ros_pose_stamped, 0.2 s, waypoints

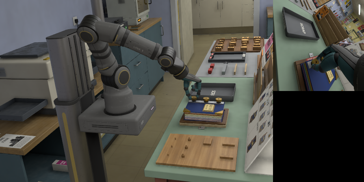R 398 -4 79, 1 0 -100, 83 56 0, 9, tips 13 25 104, 12 56 105, 6 37 53. Base. Camera 635 -1274 588, -34 88 -34, 94 32 -10
pose: {position: {x: 0.3979, y: -0.0042, z: 0.0786}, orientation: {x: 0.468, y: 0.884, z: -0.001, w: 0.003}}
gripper: {position: 0.0092}
thumb: {thumb_x: 0.0132, thumb_y: 0.0247, thumb_z: 0.1043}
index: {index_x: 0.0124, index_y: 0.0557, index_z: 0.1052}
middle: {middle_x: 0.0057, middle_y: 0.0373, middle_z: 0.0528}
base: {forward: 0.0000, left: 0.0000, turn_left: 0.000}

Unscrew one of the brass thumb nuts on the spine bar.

pose: {position: {x: 0.3978, y: -0.0050, z: 0.0755}, orientation: {x: 0.168, y: 0.986, z: 0.000, w: 0.004}}
gripper: {position: 0.0000}
thumb: {thumb_x: 0.0129, thumb_y: 0.0375, thumb_z: 0.1005}
index: {index_x: 0.0145, index_y: 0.0408, index_z: 0.1003}
middle: {middle_x: 0.0057, middle_y: 0.0374, middle_z: 0.0529}
base: {forward: 0.0001, left: 0.0001, turn_left: 0.000}
